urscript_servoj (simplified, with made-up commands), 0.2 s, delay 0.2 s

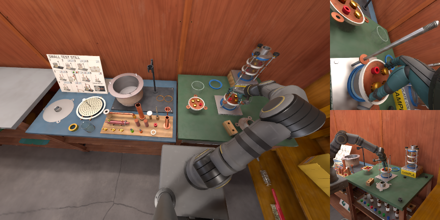R joints 56 35 20 90 32 40 -98, 502 -262 100, 9 -18 -98, 85 52 -2, 79, tips 13 -7 104, 18 85 106, 4 85 105. Torso joints 508. Base. Camera 9 162 667, 54 3 -84, 6 -100 0
servoj([0.9823, 0.6073, 0.3564, 1.5696, 0.5507, 0.6956, -1.7180])
rq_move(5)
set_thumb([0.013, -0.007, 0.104])
set_index([0.018, 0.085, 0.106])
set_middle([0.004, 0.085, 0.105])
set_torso([0.508])
set_base([0.000, 0.000, 0.0000])

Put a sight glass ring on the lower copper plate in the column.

servoj([0.9757, 0.5595, 0.3477, 1.5509, 0.5369, 0.7500, -1.6732])
rq_move(4)
set_index([0.018, 0.084, 0.106])
set_middle([0.004, 0.084, 0.105])
set_base([0.000, 0.000, -0.0001])
